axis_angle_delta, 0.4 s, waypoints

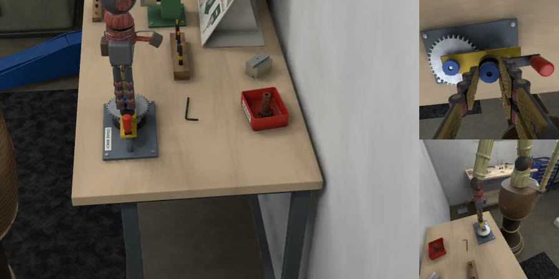R 489 -10 143, -1 0 -100, -43 -90 0, 29. Camera 69 -1293 1181, 34 67 -66, 90 -44 1

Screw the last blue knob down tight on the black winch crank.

position: -0.1 0.0 -0.1; rotation: -0.01 0.00 -1.00 52.7; gripper: 1.9
